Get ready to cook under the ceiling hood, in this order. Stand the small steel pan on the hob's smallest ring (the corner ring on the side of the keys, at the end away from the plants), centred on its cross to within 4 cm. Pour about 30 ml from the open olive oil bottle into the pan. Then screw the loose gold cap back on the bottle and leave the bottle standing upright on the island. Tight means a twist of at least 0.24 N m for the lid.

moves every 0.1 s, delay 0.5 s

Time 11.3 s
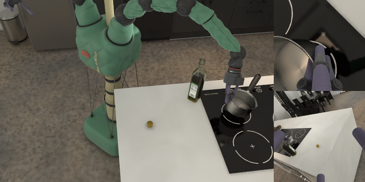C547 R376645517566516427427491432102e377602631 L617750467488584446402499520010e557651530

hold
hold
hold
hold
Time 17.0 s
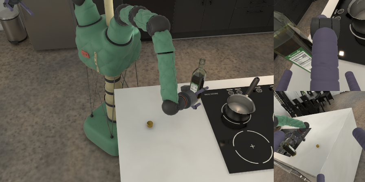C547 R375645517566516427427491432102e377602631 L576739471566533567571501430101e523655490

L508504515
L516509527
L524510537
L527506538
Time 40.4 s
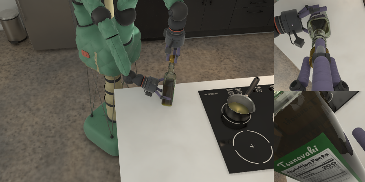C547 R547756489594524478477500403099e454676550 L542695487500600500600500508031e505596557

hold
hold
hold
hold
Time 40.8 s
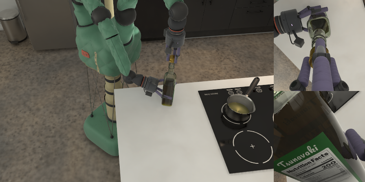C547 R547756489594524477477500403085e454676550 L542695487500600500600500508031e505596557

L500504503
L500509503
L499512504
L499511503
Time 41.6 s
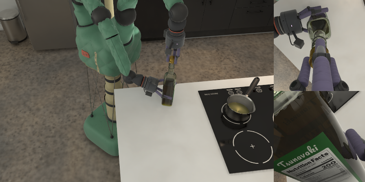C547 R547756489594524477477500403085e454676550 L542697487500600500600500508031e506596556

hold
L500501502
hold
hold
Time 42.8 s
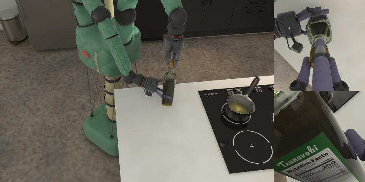C547 R547756489594524477477500403085e454676550 L542703487500600500600500508031e507597554

L500504502501572500500
L500504502501575500500
L500504503501576500500
L500504503500576500500
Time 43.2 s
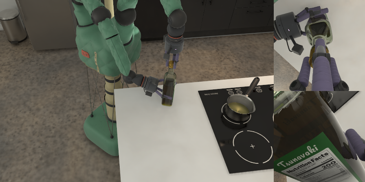C547 R547756489594524477477500403085e454676550 L542704487500600499600500497031e507597554

L500503503500576500500
L500503502500576499500
L500503502500576499500
L500503502500576499500
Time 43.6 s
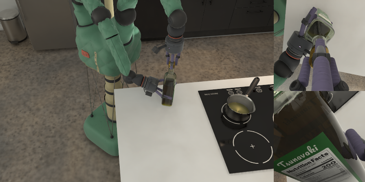C547 R547756489594524477477500403085e454676550 L542704487500600500570500428031e507597553

L500503502500576499500
L500503502500576499500
L500503502500576500500
L500502502500576500500
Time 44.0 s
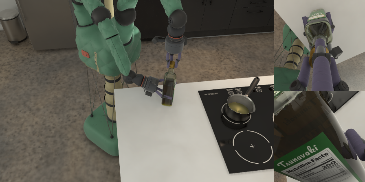C547 R547756489594524477477500403085e454676550 L542704487499600500494499400031e507597553

L500502502500576500500
L499502502500576500500
L499502503499576500500
L499502503499576500500
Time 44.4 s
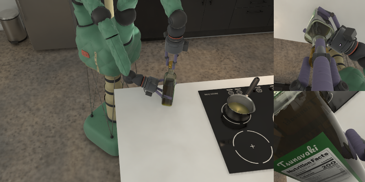C547 R547756489594524477477500403085e454676550 L542705487500600500422500437031e507597553

L500502503500576500500
L500502502500576500500
R500498501 L500502502500576500500
L499501502500576500500
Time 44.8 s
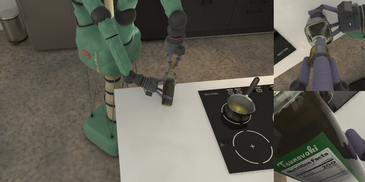C547 R547756489594524477477500403085e454676550 L542705487500600500401500515031e507597553

L499501502500574500500
L500501502500565500500
L500501502500552500500
L500501503500537500500
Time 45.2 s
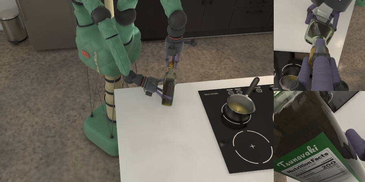C547 R547756489594524477477500403085e454676550 L542705487500600500445500583031e507597553

L500500502500525500500
L500500502500516500500
hold
hold
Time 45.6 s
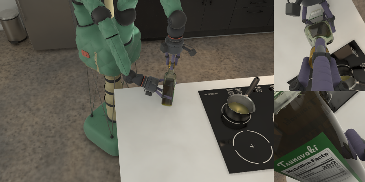C547 R547756489594524476475500403085e454676550 L542705487500600500517500599032e507597553

hold
hold
R500498502500498500516 L500500502500502500540
hold
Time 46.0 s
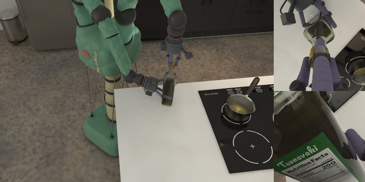C547 R547756489594524475475500403085e454676550 L542705487500600500541500591031e507597553

hold
hold
hold
hold
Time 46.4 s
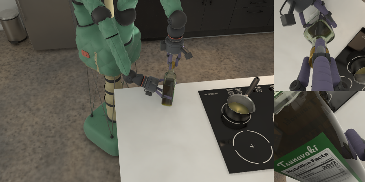C547 R547756489594524476475500403085e454676550 L542705487500600500543500591031e507597553

R499499502
L499498502
R491498504 L499489502
R475497507 L499472502
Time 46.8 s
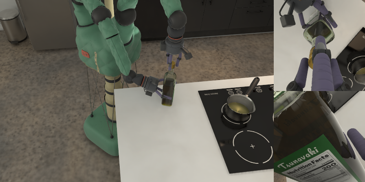C547 R548755489594524477476500403096e454676550 L542706487500600500543500590048e507597553

R457496511 L497456506500500500516
R444495515 L491447514
R439491517 L485450522500500500531
R439487517 L483459526
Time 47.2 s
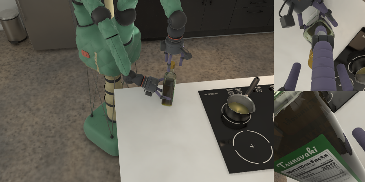C547 R547756489594524477477500403102e454676550 L542706487500600500544500590071e507597553

R444484515 L486473523
R452484513 L491485515
R466487510
R480492506
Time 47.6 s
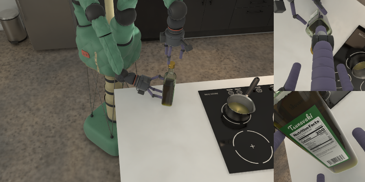C547 R534755492594524477476500403102e447671549 L541693489500600500544500590074e504595559

hold
hold
hold
hold
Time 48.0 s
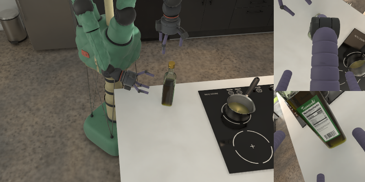C547 R517751496594524477476500403102e433663549 L536684495501600499544500590102e499593569

R500498502
hold
hold
hold
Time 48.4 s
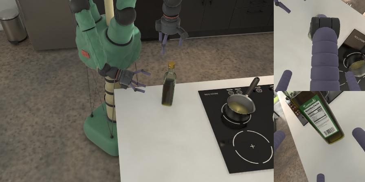C547 R513750497594524477477500403101e429660549 L536684495500600500544500590102e499593569

hold
hold
hold
hold
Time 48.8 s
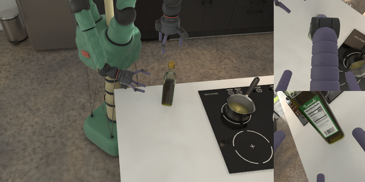C547 R513749497594524477477500403101e429660549 L536684495500600500544500590102e499593569

hold
hold
hold
hold
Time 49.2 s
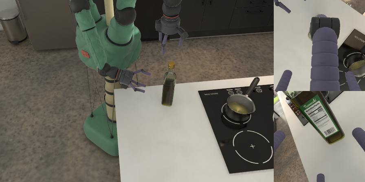C547 R514749497594524477477500403102e429660549 L536684495500600500544500590102e499593569

hold
hold
hold
hold
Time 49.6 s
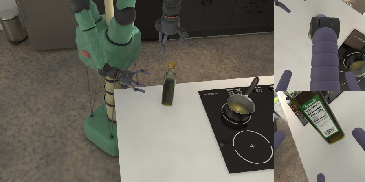C547 R514749497594524477477500403102e429660549 L536684495500600500544500590102e499593569

hold
hold
hold
hold
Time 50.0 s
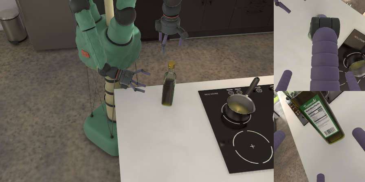C547 R514749497594524477477500403102e429660549 L536684495500600500544500590102e499593569

done
